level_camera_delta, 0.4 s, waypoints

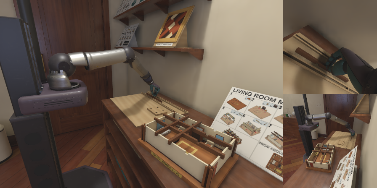R 127 420 1214, 0 100 0, 88 0 48, 0, tips 15 42 123, 23 52 125, 6 52 124, -10 40 63, -21 39 57. Base. Camera 460, 1 32 95, 100 -2 0

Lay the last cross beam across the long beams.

R504506503500500500515t500489502i501510501m500511501r500500502l500500502 B500500500
